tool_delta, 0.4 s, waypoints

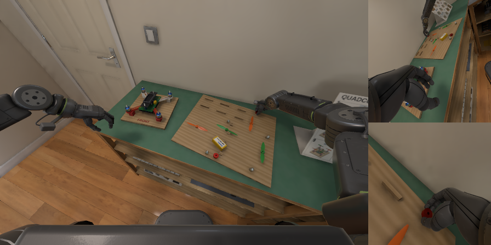R 453 538 533, 0 100 0, 36 0 93, 18, tips 13 25 104, 20 56 105, 5 56 105, -8 33 53, -18 33 48. L -319 388 301, 0 100 0, -86 0 -50, 29, tips 13 -19 105, 20 -60 105, 5 -61 105, -8 -34 55, -18 -34 49. Base. Head 0 50. Camera 561, 0 77 64, 100 0 0

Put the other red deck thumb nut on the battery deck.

R500500480499500500485t501511497i499493498m500495498r500500498l500500497 L519477500500500510505t500503500i500497500m500497500r500500500l500500499 B500500500
